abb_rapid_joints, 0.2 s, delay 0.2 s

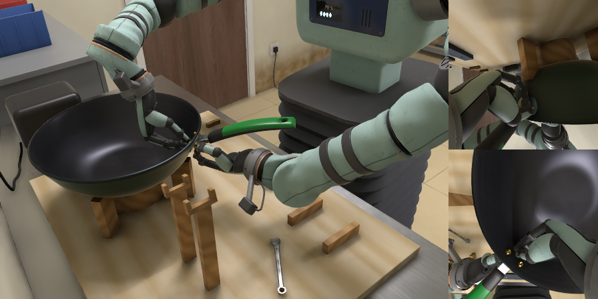R joints 74 38 -61 74 134 -103 132, 497 -48 1005, -51 72 -47, 30 -36 -88, 0, tips 10 38 103, 18 43 105, 4 44 105. L joints 79 41 -110 92 -99 -48 56, 485 -35 996, 49 -73 48, 34 67 66, 0, tips 15 -33 89, 19 -41 90, 5 -37 54. Torso joints 301. Base. Camera 831 484 1397, -52 -65 -56, -75 66 -7
T_ROB_R: MoveAbsJ [73.8,38.4,-60.9,73.7,133.8,-103.0,132.0], vmax, fine, tool0;
T_ROB_R: g_MoveTo 0.0;
T_ROB_R: Set_thumb [10.0,37.6,103.2];
T_ROB_R: Set_index [17.9,43.3,105.0];
T_ROB_R: Set_middle [3.6,44.2,105.3];
T_ROB_L: MoveAbsJ [78.7,40.9,-110.4,91.7,-98.6,-48.5,55.9], vmax, fine, tool0;
T_ROB_L: g_MoveTo 0.0;
T_ROB_L: Set_thumb [15.4,-32.8,89.3];
T_ROB_L: Set_index [19.1,-40.7,89.7];
T_ROB_L: Set_middle [5.4,-37.2,53.7];
Set_torso [301.1];
Set_base [0.0,0.0,0.0];

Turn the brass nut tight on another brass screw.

T_ROB_R: MoveAbsJ [73.7,38.1,-61.0,73.8,133.4,-102.6,132.2], vmax, fine, tool0;
T_ROB_R: Set_thumb [13.3,41.3,102.3];
T_ROB_R: Set_index [17.3,40.6,104.1];
T_ROB_R: Set_middle [3.7,42.6,104.5];
T_ROB_L: MoveAbsJ [79.1,40.2,-111.2,89.7,-100.9,-52.4,66.1], vmax, fine, tool0;
T_ROB_L: g_MoveTo 6.8;
T_ROB_L: Set_thumb [14.7,-25.5,90.4];
T_ROB_L: Set_index [14.2,-54.2,91.9];
T_ROB_L: Set_middle [5.4,-36.8,61.6];
